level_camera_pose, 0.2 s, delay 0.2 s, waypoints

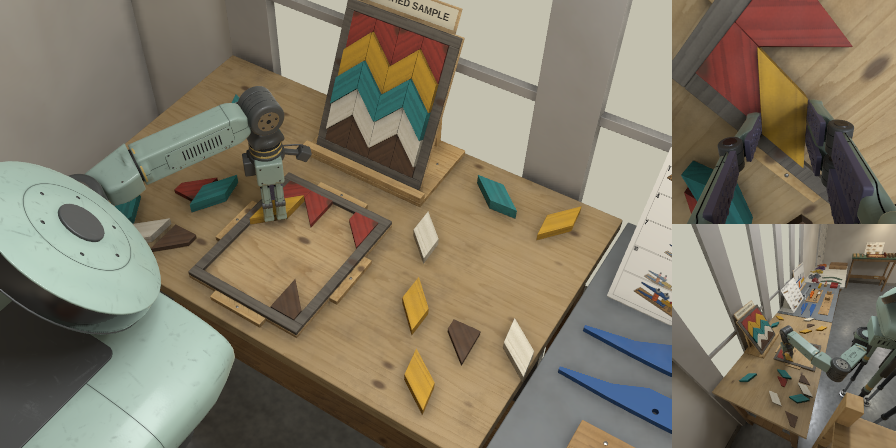R -172 1288 1222, 0 100 0, 18 0 -98, 41. Base. Camera 2177, -3 74 67, 100 3 0
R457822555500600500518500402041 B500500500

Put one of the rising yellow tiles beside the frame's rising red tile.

R457822555500600500518500402049
